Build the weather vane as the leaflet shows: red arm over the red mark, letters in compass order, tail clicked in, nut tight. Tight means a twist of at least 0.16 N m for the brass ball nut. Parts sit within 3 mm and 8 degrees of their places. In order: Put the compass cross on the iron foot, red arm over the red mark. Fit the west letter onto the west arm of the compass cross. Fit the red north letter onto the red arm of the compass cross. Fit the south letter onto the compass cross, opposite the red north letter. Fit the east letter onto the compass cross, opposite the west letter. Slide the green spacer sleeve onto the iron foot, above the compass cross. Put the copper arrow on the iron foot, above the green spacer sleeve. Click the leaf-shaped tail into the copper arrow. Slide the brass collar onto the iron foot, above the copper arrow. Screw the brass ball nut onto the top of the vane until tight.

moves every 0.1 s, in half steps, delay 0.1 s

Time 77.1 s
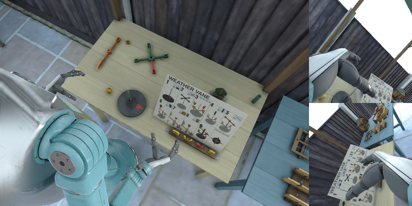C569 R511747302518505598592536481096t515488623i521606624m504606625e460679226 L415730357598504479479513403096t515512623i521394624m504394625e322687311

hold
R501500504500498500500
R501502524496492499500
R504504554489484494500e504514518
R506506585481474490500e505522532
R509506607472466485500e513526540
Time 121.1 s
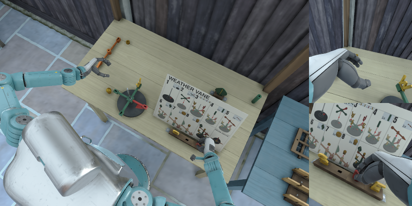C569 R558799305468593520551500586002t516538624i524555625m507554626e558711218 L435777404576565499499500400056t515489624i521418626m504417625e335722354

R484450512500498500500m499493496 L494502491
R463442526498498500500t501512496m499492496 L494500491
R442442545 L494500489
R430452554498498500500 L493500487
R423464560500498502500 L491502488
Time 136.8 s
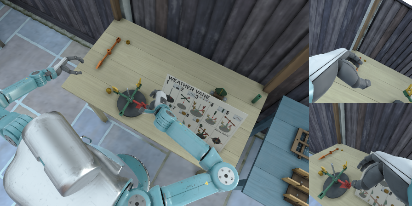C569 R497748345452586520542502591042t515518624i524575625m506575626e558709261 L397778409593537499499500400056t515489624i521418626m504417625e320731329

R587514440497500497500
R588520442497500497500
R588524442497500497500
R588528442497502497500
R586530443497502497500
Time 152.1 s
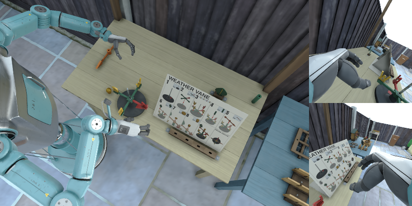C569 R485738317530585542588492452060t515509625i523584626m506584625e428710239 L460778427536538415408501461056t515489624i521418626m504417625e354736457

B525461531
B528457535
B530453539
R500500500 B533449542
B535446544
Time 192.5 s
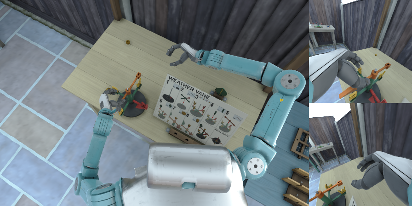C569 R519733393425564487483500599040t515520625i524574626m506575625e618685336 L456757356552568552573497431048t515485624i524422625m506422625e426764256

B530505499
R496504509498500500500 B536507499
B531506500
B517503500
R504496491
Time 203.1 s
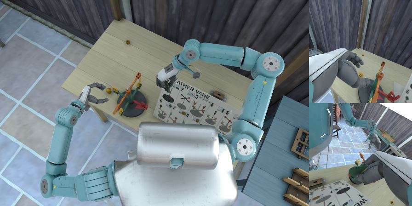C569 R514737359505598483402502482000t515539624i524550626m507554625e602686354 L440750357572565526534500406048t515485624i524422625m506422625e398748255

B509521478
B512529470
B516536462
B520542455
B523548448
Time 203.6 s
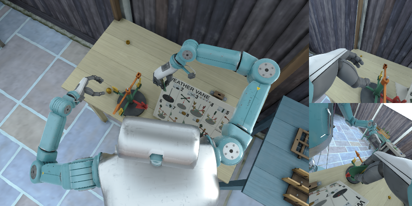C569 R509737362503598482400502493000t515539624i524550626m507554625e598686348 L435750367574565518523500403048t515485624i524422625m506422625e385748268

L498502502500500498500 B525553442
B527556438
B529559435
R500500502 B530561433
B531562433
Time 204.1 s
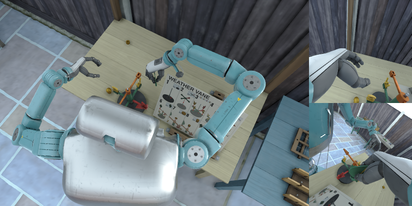C569 R500737370499598482401502516000t515539624i524550626m507554625e583686336 L429750392577564500500500400048t515485624i524422625m506422625e359748305

Rt503516494i499494497 B530561433
B529560434
B528557437
B526553442
B523549447
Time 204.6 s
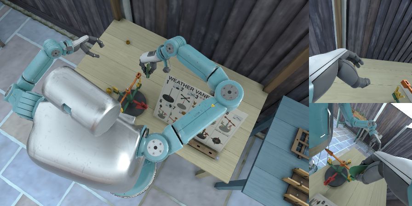C569 R492737380494598483408502540000t516539624i525550625m507554625e564686327 L429750419574564481476500403048t515485624i524422625m506422625e339748354

B520544453
B517537460
B514530467
B510522476
B506514485
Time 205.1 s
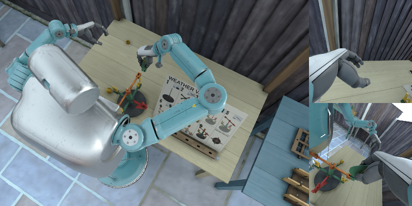C569 R488737388492598484416502554000t516539624i525550625m507554625e551686324 L432750436570564470461500408048t515485624i524422625m506422625e333748388

B502506494
hold
hold
L500500500
hold
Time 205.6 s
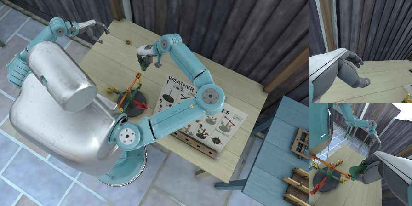C569 R488737388491598484417502555000t516539624i525550625m507554625e548686323 L433750438570564468459500409048t515485624i524422625m506422625e333748393

hold
hold
hold
R487512505500506500500
R472528510500510498500
R462544512500512498500
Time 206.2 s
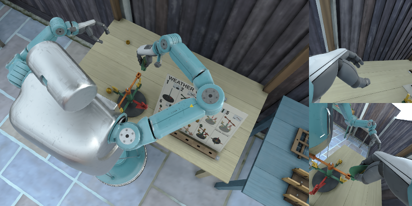C569 R487738389491598484418502557000t516539624i525550625m507554625e548686324 L433750438570564468459500409048t515485624i524422625m506422625e333748393

R460552515500512498500
R470554511500508500500
R479546507e492510520
R490526502
hold
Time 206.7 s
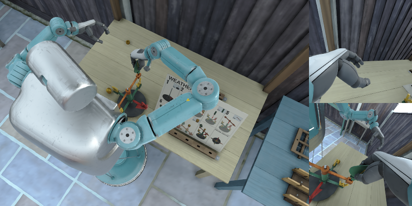C569 R479751392491598484422503563000t516539624i525550625m507554625e545688330 L433750438570564468459500409048t515485624i524422625m506422625e333748393

R500500500
R500500500500502500500
hold
hold
hold
R502506498505500503500
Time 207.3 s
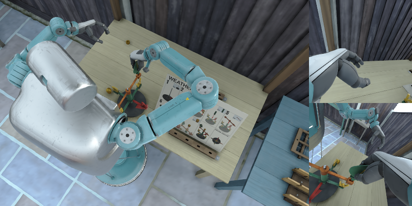C569 R478752392491598485423503563000t516539624i525550625m507554625e545688331 L433750438570564468459500409048t515485624i524422625m506422625e333748393

R503514495510502506500
R503518495510502506500
R503516495510502506500
R501514496
R502510498
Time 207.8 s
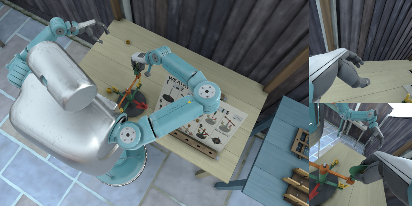C569 R479755391487599491424495564000t516539624i525550625m507554625e547692327 L433750438570564468459500409048t515485624i524422625m506422625e333748393

R498506500
R497504503
R498504500
R502504500
R502504498
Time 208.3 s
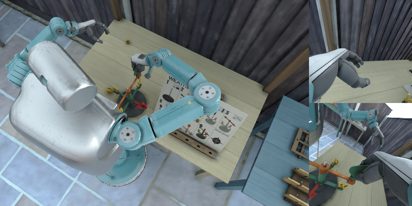C569 R478757391486599492424494564000t516539624i525550625m507554625e548693327 L433750438570564468459500409048t515485624i524422625m506422625e333748393

hold
hold
hold
R500506500t502525490i495488496m499488494
R500510500502502500500t504535482i494483493m498484491
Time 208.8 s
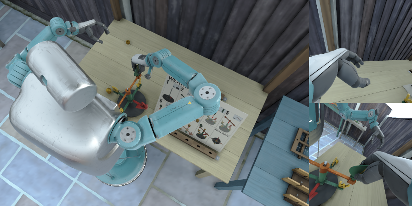C569 R478757391486599492424495564000t516539624i525550625m507554625e548693327 L433750438570564468459500409048t515485624i524422625m506422625e333748393

R500514500i494482492m498483490
R500514500502502500500i495480491m497483490
R502514502t505535481
R502514500
R502518500
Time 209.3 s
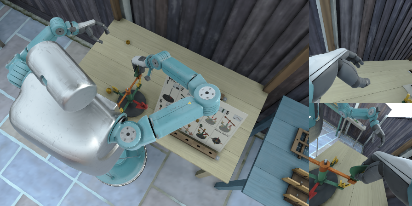C569 R478760391486599493425494565000t515540624i523550626m505553624e548694327 L433750438570564468459500409048t515485624i524422625m506422625e333748393

R502522500500502498500
hold
R502518498t505535481i495481490m499485491
R502510498
R502500498
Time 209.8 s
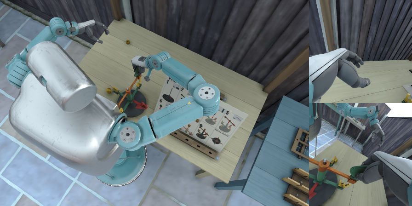C569 R478761391486599494425494566000t515540624i523550626m506553624e548694327 L433750438570564469459500409048t515485624i524422625m506422625e333748393

R502492498500500500500
R502484498
R500486498
hold
R500498502
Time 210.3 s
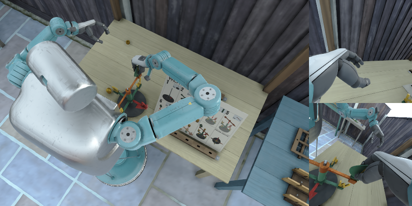C569 R479759391486599494425494566000t516540624i524550626m508553624e548693326 L433750438570564468459500409048t515485624i524422625m506422625e333748393

hold
hold
R502502502497498503500t502519493i497490496m498492496 L509518514504502507500t500505500i500494500m500495500
R502506502495498503500t499500500i500499500m500499500 L521540530508504517500t500506500m500494500
R500506502495498503500t500499500i500501500m500501500e497502507 L534558546514506526500
Rt500499500i500502500m501502500 L540568555517508531500
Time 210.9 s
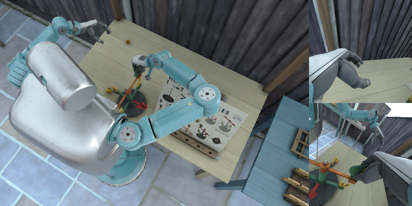C569 R479759391485599492425494566000t516539624i524551626m507554625e548695326 L435754441566569469458500409055t515488624i524418625m506418625e336748396

Rt500499499i500503500m500502499 L542572561519508533500
Rt501499499i500503499m500503499 L544572562519508533500
Rt500493499i501514500m500508500 L546574562519508533500
R502498502t500486500i500521498m500513501 L544574562521508532500
R511486512t499489500i500517499m499511501 L544576560523508532500
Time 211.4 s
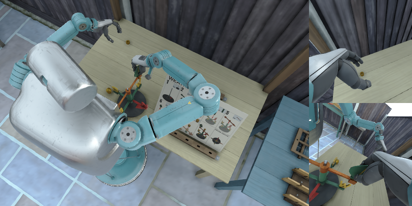C569 R479759391485598491424495565007t516535624i524554625m508558624e548694327 L445774457540589477451500413060t515491624i524416625m506416625e354749407

R519472522i500508500 L543578558523508532500
R524464526t500499500i500501500 L540584553523508532500
R526464527500502500500i500499500 L534586544523508530500
R526468527499510504500i500499500 L524578528520506524500
R526472525498518509500 L514564515516504519500
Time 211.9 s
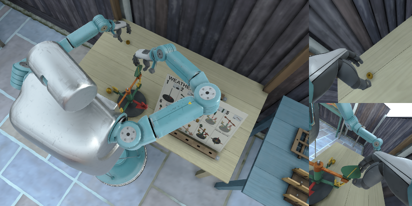C569 R483753396484598491425494566031t515524624i524570625m507569625e548693327 L454795472512599493444501417060t515491624i524416625m506416625e376748412

R529478522495524513500 L505540505510502510500
R536482523496530517500e507502484
R542490524496532519500e509504478
R546496523498534519500 L500500500500500500500
R547500521498534519500
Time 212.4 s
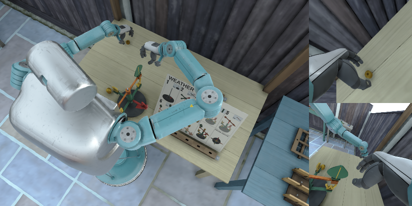C569 R491747403470595492442489581030t515524624i524569625m507569625e549693323 L455804474503600501442502419060t515491624i524416625m506416625e382748410

R547500519497534517500
R547502517497532517500
R547504517497532517500
R548506516497534517500
R548506514497534517500
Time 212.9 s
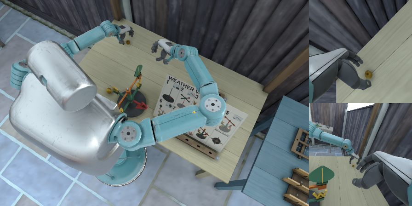C569 R503747408454589501472484595030t515524624i524569625m507569625e552697317 L455804474503600501442502419060t515491624i524416625m506416625e382748410

R550508512496534517500
R547508510496534517500
R547506508496534517500e504496483
R547506508496534517500e503494487
R547506508496534517500e503494485
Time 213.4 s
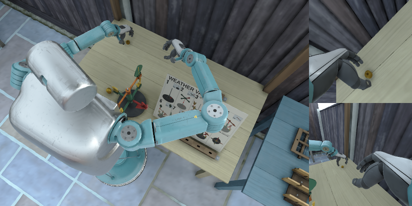C569 R515748412443581514505486599030t515524624i524569625m507569625e553698312 L455804474503600501442502419060t515491624i524416625m506416625e382748410

R546506506497532517500e503496485
R546506504497532517500
R546506504496534517500
R544506503496534517500
R542504503497532517500
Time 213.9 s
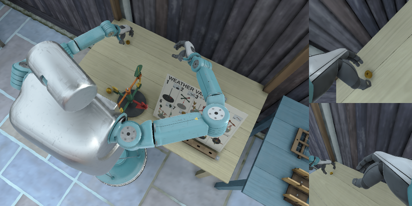C569 R527749414437572530536493593030t515524624i524569625m507569625e554697308 L455804474503600501442502419060t515491624i524416625m506416625e382748410

R537504502499528516500
R531504500501522512500
R516502499499512506500
hold
R500500502
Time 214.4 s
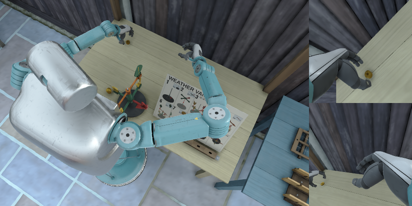C569 R536750415437564543556500583030t515524624i524569625m507569625e554694307 L455804474503600501442502419060t515491624i524416625m506416625e382748410

R500502502500500500500
hold
hold
L500512500t500493500i499505500m500505500
L500526500
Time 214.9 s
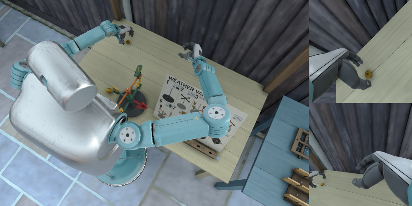C569 R536750415437564543556500583030t515524624i524569625m507569625e554694307 L455804474503600501442502419060t515491624i524416625m506416625e382748410

L500530500i500505500m500505500
L500526500t500496500i500505500m500505500
L500522500t500496500i500505500m500505500
L500520500i500505500m500505500
L500512500t500496500i500505500m500504500
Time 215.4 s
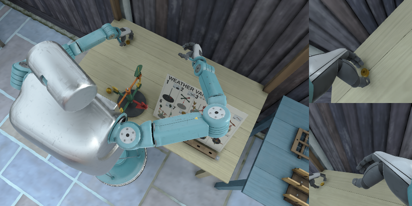C569 R536750415437564543556500583030t515524624i524569625m507569625e554694307 L455811474503600501442502419044t515483624i524424625m506424625e384749409

Lt500496500i500505500m500504500
Li500505500m500504500
R500500500 Lt500496500i500505500m500504500
L500502500t500496500i500505500m500504500
Lt500495500i500505500m500504500
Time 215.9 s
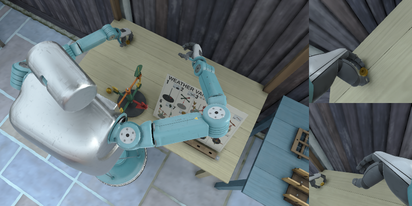C569 R536750415437564543556500583030t515524624i524569625m507569625e554694307 L455812474503600501442502419033t515479624i524432625m506430625e385749409

Lt500495500i500505500m500504500
Lt500495500i500505500m500504500
Lt500494500i500506500m500504500
Lt500494500i500506500m500504500
Lt500498499i500501499m500504500
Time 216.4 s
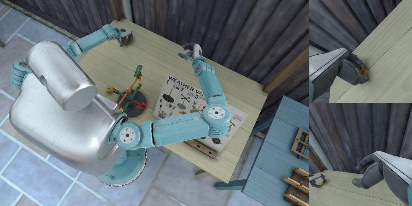C569 R536750415437564543556500583030t515524624i524569625m507569625e554694307 L455812474503600500442502419022t515475625i524439626m506436625e385749409

Lt500499499i500500499m500504500
Lt500495499i499503499m501500500
Lt501490498i499506499m500501499
Lt501485497i499508498m500503498
R502498500 L500496500t501483496i499509497m499506497
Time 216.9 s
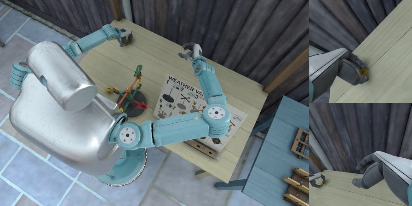C569 R536750415437564543556500583030t515524624i524569625m507569625e554694307 L455812474503600501442502419020t515474625i524441626m507439625e385749409

R502494500 L500482500
R503488497 L500464500t502488497i498507498m500505498
R505484495 L499452496502502500500t502490498i498506499
R507482494 L496442482502506500500
R509480494 L492432461500510500500i499506498
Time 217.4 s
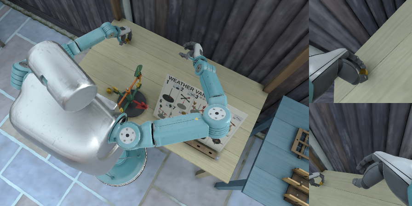C569 R536748415437564543556500583030t515524624i524569625m507569625e554693306 L455806474503600501441502419017t515472624i524442626m507439625e382749410

R511476494 L489426441500512500500t502488497
R513474493 L489426429500514500500t502487497i499507497e445496502
R515474493 L489432421500514502500t502485496e451494502
R514476491 L493436418500512502500m499506497
R512480491 L496438415500512500500
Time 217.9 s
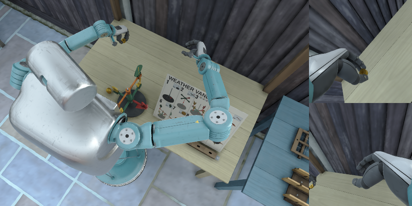C569 R539742413437564543556500583030t515524624i524569625m507569625e554691303 L453787459503600502433504426017t515473625i525442626m507439625e369749410

R511482494 L498436416498514500500
R511486494 L500442424498512500500m500506498
R509490496 L503452438498510500500
R505494497 L505468458
L504486481
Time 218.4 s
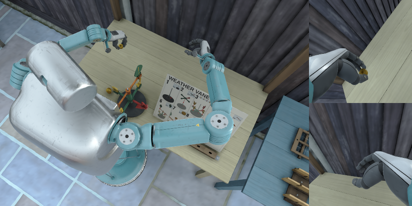C569 R542737411437564543556500583030t515524624i524569625m507569625e555691300 L452772438503600502426504433017t515472624i525442626m506439625e364748410

L501496496500502500500
L500500500
L500500500500500500500
B499500499
B493502492
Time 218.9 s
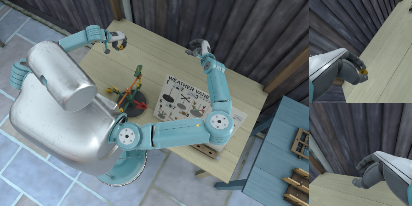C569 R543737411437564543556500583030t515524624i524569625m507569625e555691300 L453770436503600502425503434017t515472624i525442626m507439625e365748410

B481507478
R497496497500502500500 B468512463
R494494493 Lt503487497 B457517450
Lt503490498i498506498m499505498 B449521440
B445523435
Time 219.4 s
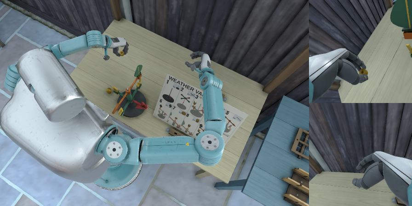C569 R542737390442564550565500576030t515524624i524569625m507569625e542690278 L455770424503600501418503442017t515472624i525442626m507439625e365748407

B445523435
Lt502489497m500504498 B448522438
B454519445
B463515456
B475510470
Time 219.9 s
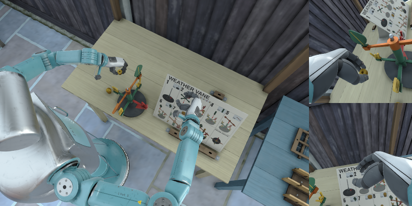C569 R530737341455564562581500558030t515524624i524569625m507569625e504691233 L453770395503600501407503463017t516473625i524442626m506439625e362748400

B488504485
hold
hold
hold
Lt500489498
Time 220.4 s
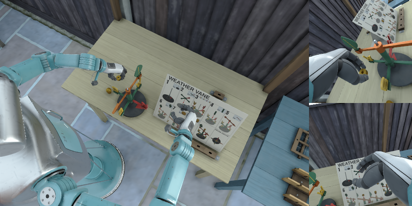C569 R526737331459564565584500554030t515524624i524569625m507569625e493690223 L453771389503600501405503468017t516473624i524442626m506439625e362748399

hold
hold
hold
hold
R503494495 L495480478500504500500
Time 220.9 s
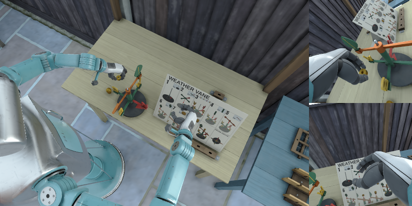C569 R526737331459564565584500554030t515524624i524569625m507569625e494690223 L453770389503600501405503468017t515473625i524442626m506439625e362748399

R508488490 L494460454500506500500
R515484484 L502442434500510500500
R518482480 L513432426500512500500
R520484477 L536430429498512500500
R520488477 L557440443498512500500
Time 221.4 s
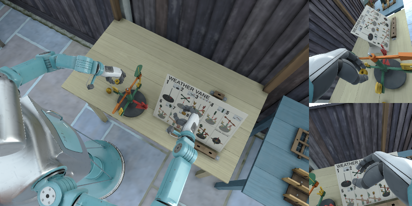C569 R528734328459564565584500554030t515524624i524569625m507569625e493691221 L453759376504600500403504475017t514473625i524442626m506439625e370746398

R518496480 L564472466498510500500t502488497
R513500485 L554504486498508498500t502487496m500505498
R507502492500498500500 L530514498t502488497m500504498
L510508500t502487497m500505498
Lt502489497
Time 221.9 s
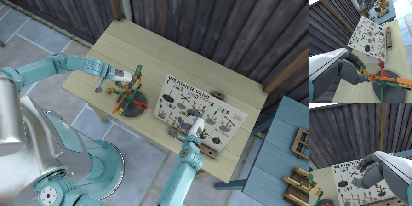C569 R532733323458564564584500554030t515524624i524569625m507569625e492693219 L466754368504600499402503482017t515472624i524442626m506439625e384743393

Lt502489498i499505499m500504499
hold
L500504500i499506498
L500514500497500503500
L500518500
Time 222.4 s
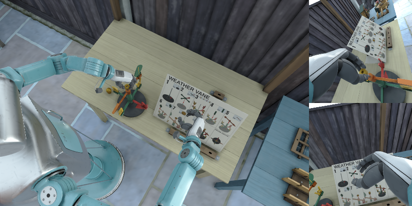C569 R532733323458564564584500555030t515524624i524569625m507569625e492693219 L466754368504600498402504482017t515472625i524441626m506438625e384743393

L500516500496500501500
L500514500
L500512500
L500510500
L500506500
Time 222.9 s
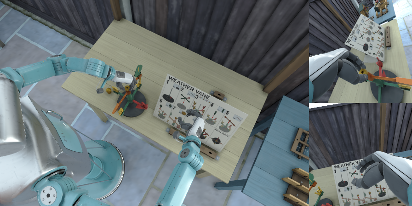C569 R532733323458564564584500555030t515524624i524569625m507569625e492693219 L466758368503600496402502482017t515472625i524442626m506439625e382745393

hold
hold
hold
L504498501500500508500
L506500501499500515500
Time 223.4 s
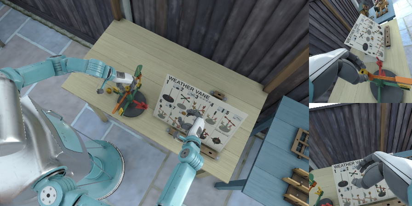C569 R532733323458564564584500555030t515524624i524569625m507569625e492693219 L466759368502600496402502482017t515472625i524442626m506439625e382745393

L506502499498500511500
L502504500t502488496m500505497
L500506500500500498500t502486496i499506498m500505497
L498508498501500496500t502484496m500506498
L498506498502500491500t502487497m499505498
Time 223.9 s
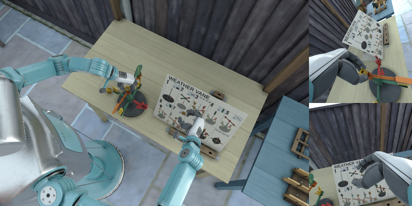C569 R532733323458564564584500555030t515524624i524569625m507569625e492693219 L467760368497600495402496482017t515473625i524442626m507439624e385744392

L496506499502500489500
L498504498500500492500t502486497
L500502500
hold
hold
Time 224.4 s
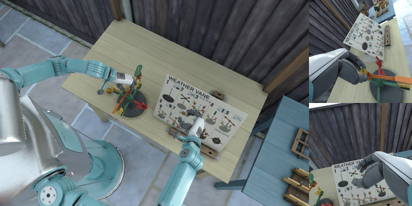C569 R532733323458564564584500555030t515524624i524569625m507569625e492693219 L466761368503600496402502482017t515472625i524442626m506439625e381746392

L500506500498500500500t501491498i499504499m500503499
L500510500496500501500t500497500i500501500m500501500
L500508500t500501500i500499500m500499500
Lt500501500
Lt500502500i500498500m500498500
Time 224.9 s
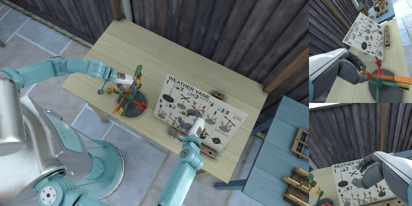C569 R532733323458564564584500555030t515524624i524569625m507569625e492693219 L466762368503600494402502482020t514474625i525441626m506438625e381747392

Li500497500m500498500
Lt501505500i500493500m500494500
L500498500t501509499i500486499m500489500
L500480500t501513499i499482499m500484500
L500458500t500515499i499481499m500483500
